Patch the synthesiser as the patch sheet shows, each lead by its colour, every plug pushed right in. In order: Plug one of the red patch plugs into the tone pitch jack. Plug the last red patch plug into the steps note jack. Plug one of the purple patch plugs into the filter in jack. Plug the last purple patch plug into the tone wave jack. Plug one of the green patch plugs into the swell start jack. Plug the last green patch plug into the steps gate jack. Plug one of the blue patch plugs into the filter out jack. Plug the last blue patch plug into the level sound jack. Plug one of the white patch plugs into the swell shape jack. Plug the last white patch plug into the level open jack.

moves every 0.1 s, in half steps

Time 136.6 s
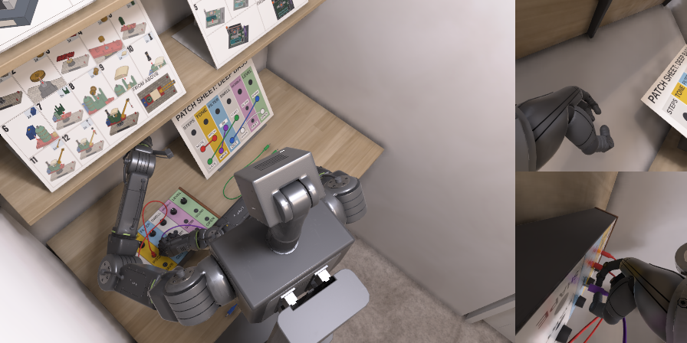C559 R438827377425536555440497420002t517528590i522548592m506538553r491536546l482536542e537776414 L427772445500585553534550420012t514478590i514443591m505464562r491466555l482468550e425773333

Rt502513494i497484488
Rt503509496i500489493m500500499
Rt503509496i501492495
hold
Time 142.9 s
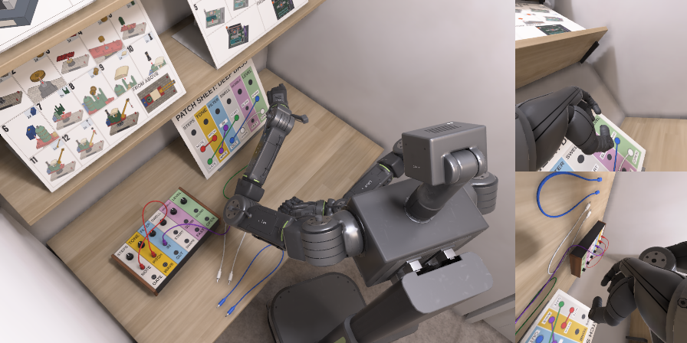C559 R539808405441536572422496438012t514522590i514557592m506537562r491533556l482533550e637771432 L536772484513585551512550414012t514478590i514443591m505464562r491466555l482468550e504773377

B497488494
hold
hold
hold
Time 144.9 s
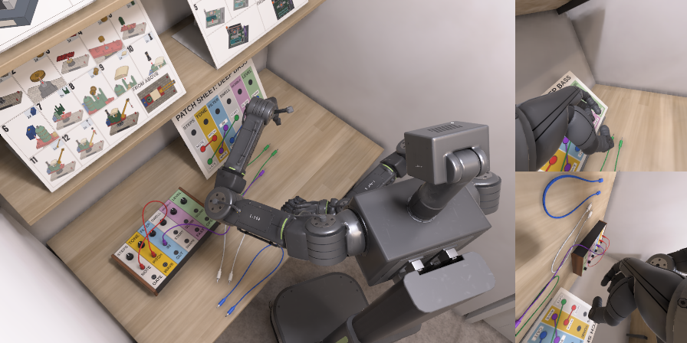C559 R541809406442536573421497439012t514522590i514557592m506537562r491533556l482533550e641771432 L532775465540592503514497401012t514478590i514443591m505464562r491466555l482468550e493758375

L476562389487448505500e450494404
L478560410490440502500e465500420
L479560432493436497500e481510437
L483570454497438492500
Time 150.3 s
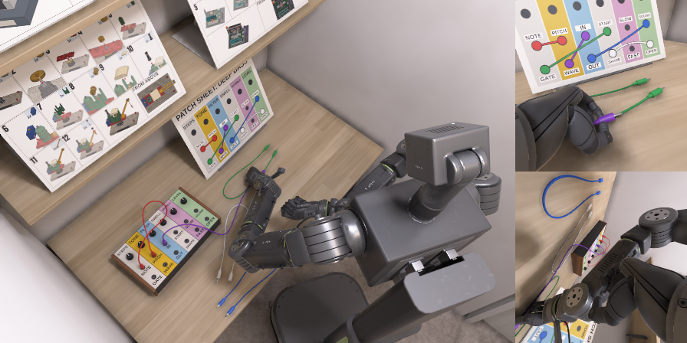C559 R541809406442536573421497439012t514522590i514557592m506537562r491533556l482533550e641771432 L522849454530586542581500441001t515473589i516456592m505464557r492466551l483467546e509786353

Lt502480489i505520483m500500497r500500498l500500498
hold
Lm500500498r500499498l500499498
hold
L503498499m500499498r500499498
L503496499
L501488498
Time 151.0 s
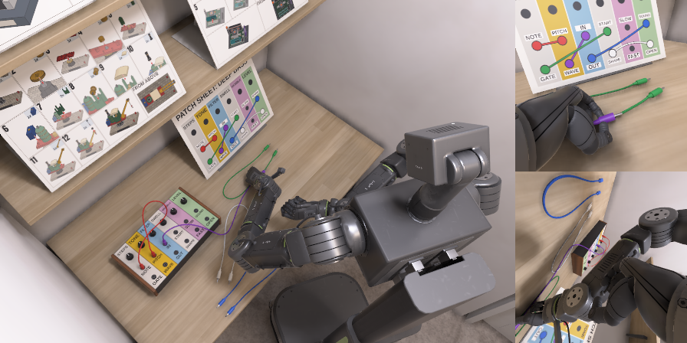C559 R541809406442536573421497439012t514522590i514557592m506537562r491533556l482533550e641771432 L522849454530586542581500441001t515473590i516456592m505463553r492465548l482466544e509786353

L501474498t502483491i504518486m500499499r500499499l500499499
L501458498t501487494i503514490m500499499
L503440499t501490496i503512492r500499499
L499424497500502500500
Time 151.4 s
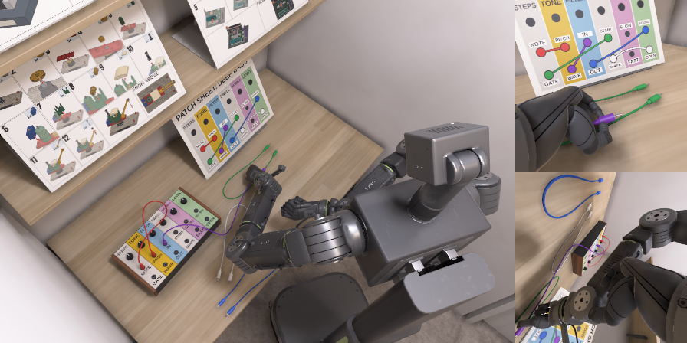C559 R541809406442536573421497439012t514522590i514557592m506537562r491533556l482533550e641771432 L522845454530586542581500441002t515473590i516455593m505462552r492464547l482465543e507785352

L493412491497508503500i503513492e450460494
L483408478490518509500t501487494i503515490
L469410461480532515500t502484492i504516488
L458414445471544522500t502482491i504518486
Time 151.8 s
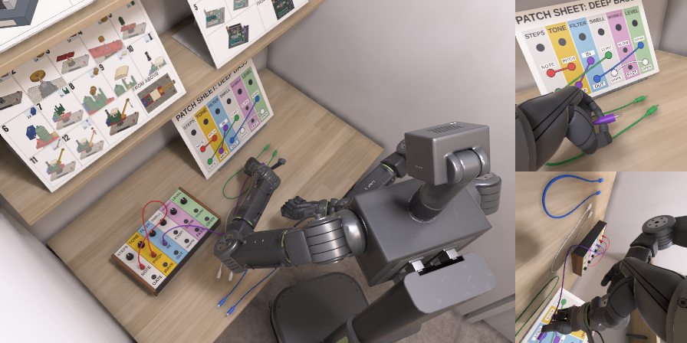C559 R541809406442536573421497439012t514522590i514557592m506537562r491533556l482533550e641771432 L519829451530589535576500435002t514473590i516456593m505462552r492464547l482465543e498777350

L448416434466554529500t503481489i505519484
L443420425465560535500t503479488i505521483
L438422421468564539500
L438428417469562541500
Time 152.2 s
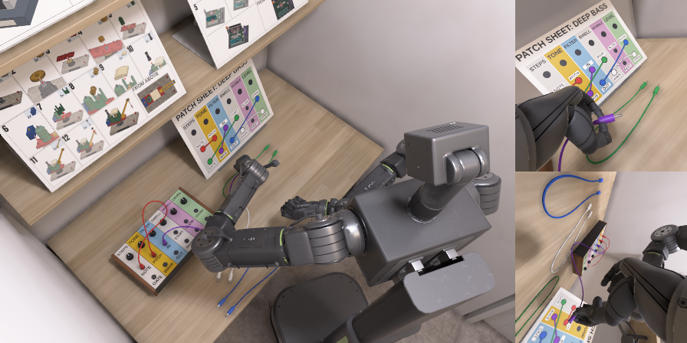C559 R541809406442536573421497439012t514522590i514557592m506537562r491533556l482533550e641771432 L510816440519598510552499415002t514473590i516456593m505462552r492464547l482465543e484761346

L436440411474558545500
L435454407478554547500
L431468401482550547500
L430478398486546548500
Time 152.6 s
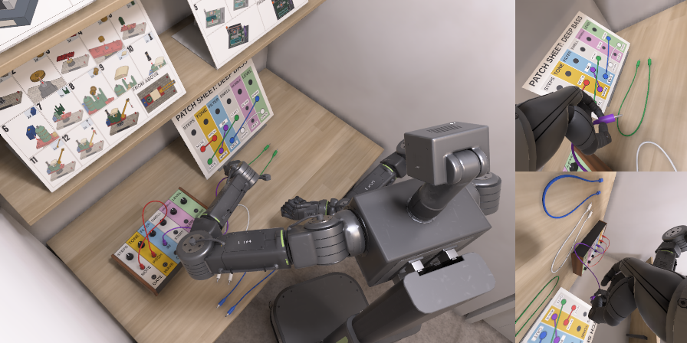C559 R541809406442536573421497439012t514522590i514557592m506537562r491533556l482533550e641771432 L498808424494600495524497403002t514473590i516456593m505462552r492464547l482465543e477746336

L428486395489544550500
L428490393493542551500
L430490394498542551500t504480489i505520483
L431490392500542550500
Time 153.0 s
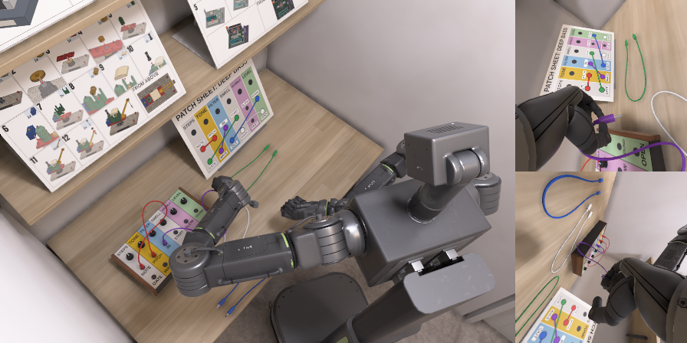C559 R541809405442536573421497439012t514522590i514557592m506537562r491533556l482533550e641771432 L485806407465594497500497400002t514473590i516456593m505462552r492464547l482465543e476730322

L431488392502542551500t504484492i504517487
L431488392505542550500t503488495i503513491
L431490392507542549500t502490496i502512492e527418442
L432492390511542546500
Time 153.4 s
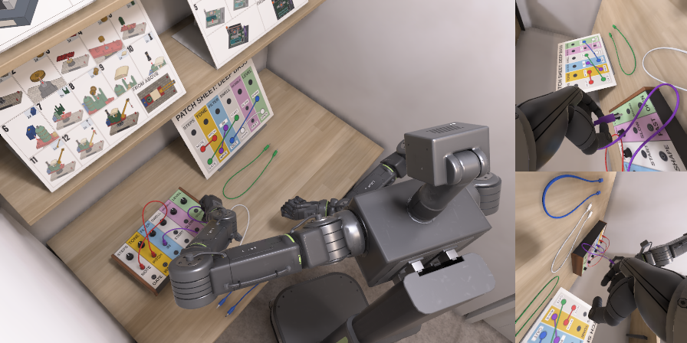C559 R541809405442536573421497439012t514522590i514557592m506537562r491533556l482533550e641771432 L474804393443582508481497402002t515473590i516456593m505462552r492464547l482465543e479714312

L430496389513540545500t502489495i503512492
L431498388517538542500t502486493i502514490
L433502387520538539500t503484492i503516488
L436506390520538535500t502486493i503514490
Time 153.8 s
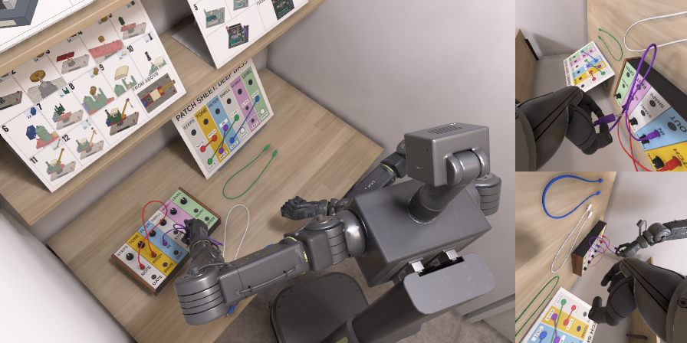C559 R541809405442536573421497439012t514522590i514557592m506537562r491533556l482533550e641771432 L459803373427561531459497409002t515474590i516456593m505462552r492464547l482465543e484708303

L441512399520536530500t502484492i503516488
L445520415520532524500t503482491i504517487
L451532442516524518500t503480489i504519484
L457544468512516512500t504479488i505520483
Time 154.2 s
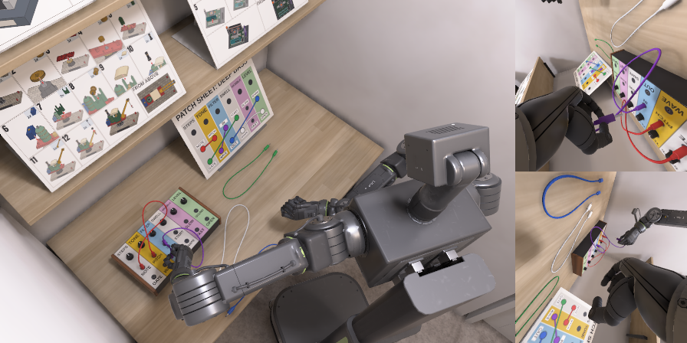C559 R541809405442536573421497439012t514522590i514557592m506537562r491533556l482533550e641771432 L449805359426545551443500418002t515473590i516456593m505462552r492464547l482465543e483712305

L466556494506508507500t503479488
L473558508
L479550513
L486536512
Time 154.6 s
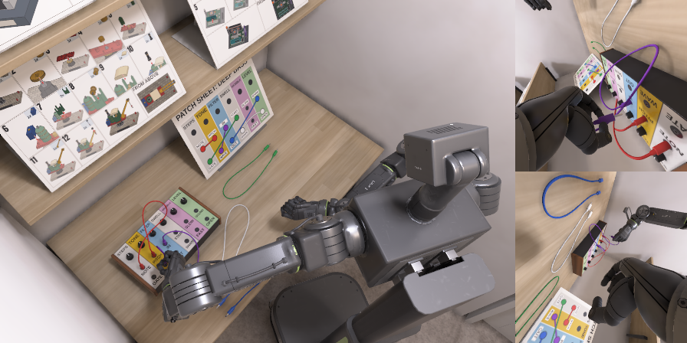C559 R541809406442536573421497439012t514522590i514557592m506537562r491533556l482533550e641771432 L443814359428541555440500420002t514473590i516456593m505462552r492464547l482465543e479723311

L495522507
L498510504t503480489i505520484
Lt503485492i504516488
Lt502490496i503512492
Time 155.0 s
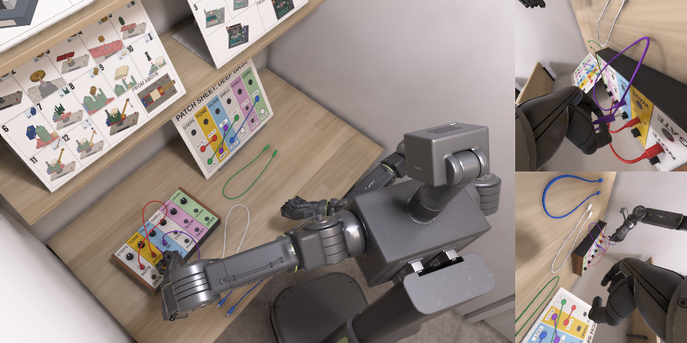C559 R541809405442536573421497439012t514522590i514557592m506537562r491533556l482533550e642771432 L442817360427541555440500420002t514473590i516456593m505462552r492464547l482465543e479726313

L503498499
hold
hold
L500506500500500496500
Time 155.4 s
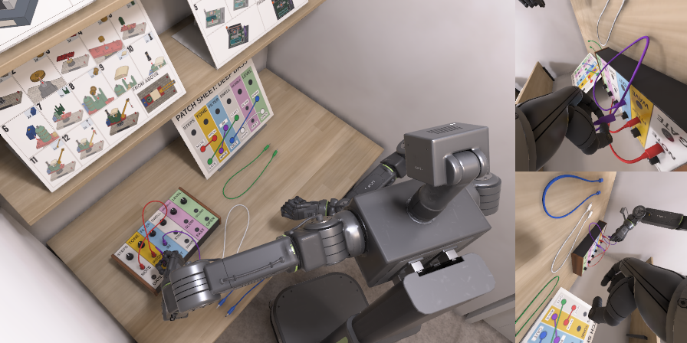C559 R541809406442536573421497439012t514522590i514557592m506537562r491533556l482533550e641771432 L442817360427541554440500420003t515474590i516456593m505462552r492464547l482465543e479726313

L498514504501500492500
L498526506501500487500
L498534506501500487500
L498530504
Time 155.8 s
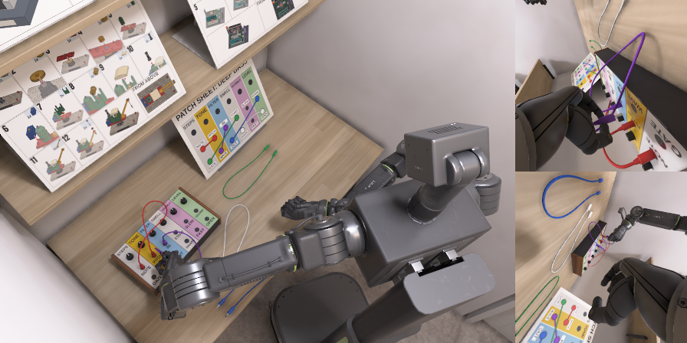C559 R541809405442536573421497439012t514522590i514557592m506537562r491533556l482533550e641771432 L441821361430545555440504420003t515474590i516456593m505462552r492464547l482465543e478729315

L500522500500500496500
hold
hold
L503500499
